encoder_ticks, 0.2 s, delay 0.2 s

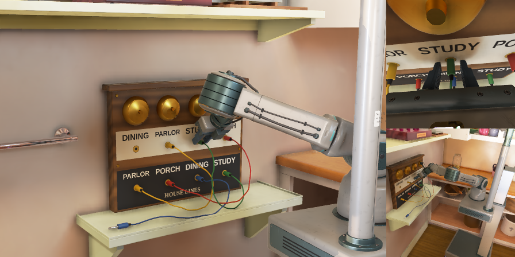R joints -69 69 -85 113 121 51 109, 677 140 203, 77 10 -63, 13 -99 -1, 34. Torso joints 543. Base. Camera -910 963 551, 88 -44 -17, -45 -89 0
1265,2834,1076,3335,3427,2630,3283,34,543,0,0,2048

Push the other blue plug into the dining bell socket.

1231,2813,1042,3369,3404,2657,3271,30,543,0,0,2048
